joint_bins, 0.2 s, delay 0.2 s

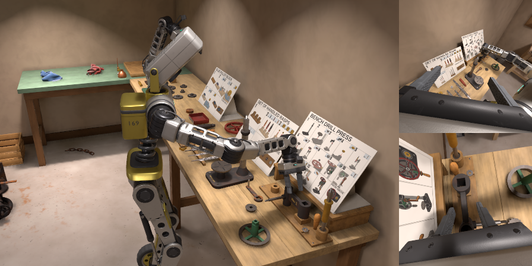R joints 73 25 -76 51 -133 92 98, 605 -323 125, 10 -45 -89, -95 -30 5, 50. L joints 78 97 -4 112 -46 93 3, 246 320 600, 68 -54 -50, -64 -77 -3, 110. Torso joints 463. Base. Camera 14 -1520 1005, 13 89 -44, 99 -14 1

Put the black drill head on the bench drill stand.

128 128 128 127 128 127 128 115 128 128 128 128 128 128 128 255 128 128 128 128
